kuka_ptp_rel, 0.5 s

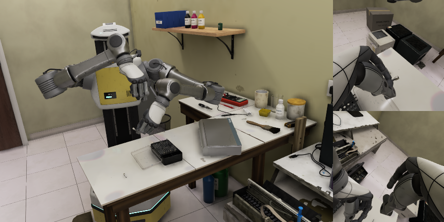R joints 94 28 -53 96 66 -92 59, 657 88 305, 0 0 -100, 91 41 0, 6, tips 17 35 122, 19 68 124, 6 47 80, -11 43 71. L joints 56 54 -41 120 75 -65 79, 610 67 154, -28 -63 -73, -96 19 21, 0, tips 19 -44 122, 20 -58 123, 7 -48 70, -11 -45 62. Torso joints 525. Base. Camera 1689 17 649, -92 15 -36, 19 98 -6

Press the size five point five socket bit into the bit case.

R: PTP_REL {A1 -2.77, A2 -8.24, A3 -4.89, A4 -0.58, A5 -6.17, A6 3.98, A7 2.99}
R: GRIP(5.3)
L: PTP_REL {A1 -23.56, A2 11.69, A3 15.65, A4 10.57, A5 -3.59, A6 15.23, A7 16.86}
